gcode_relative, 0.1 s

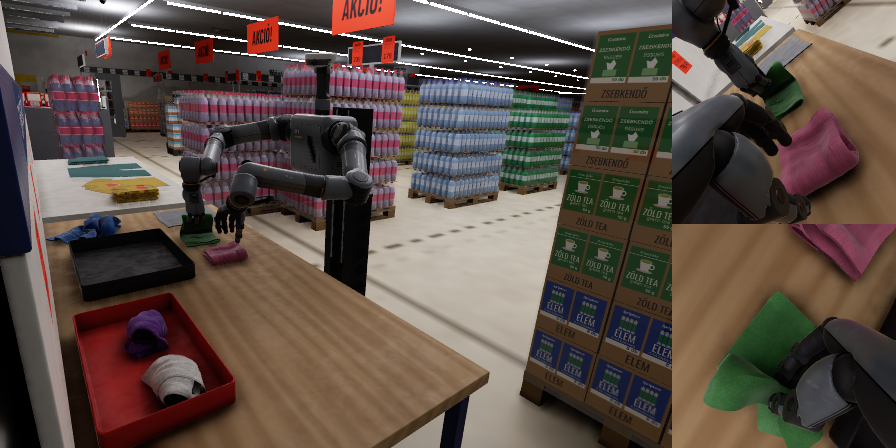R 548 -137 81, -7 -65 -76, 8 75 -65, 5, tips 17 37 123, 24 58 124, 6 59 124, -13 53 121. L 537 212 119, -1 -17 -99, 0 99 -17, 55, tips 17 -11 123, 27 -82 125, 6 -83 125, -16 -83 121. Base. Camera 1008 1384 537, -58 -76 -29, -80 60 4

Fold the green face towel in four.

T1 G91 G1 X0.2 Y0.6 Z-0.5 A0.0 B0.0 C0.0 S0.0
